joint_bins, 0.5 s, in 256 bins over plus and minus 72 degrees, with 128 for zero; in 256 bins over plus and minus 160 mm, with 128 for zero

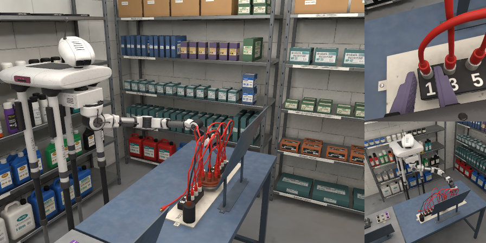R joints -70 75 79 78 -68 -52 -6, 911 318 94, 72 0 -70, 0 -100 0, 27. Torso joints 678. Base. Camera 1473 -1233 835, -44 84 -31, 89 46 -1

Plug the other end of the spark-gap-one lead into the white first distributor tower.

115 141 123 146 115 104 107 74 127 128 128 128
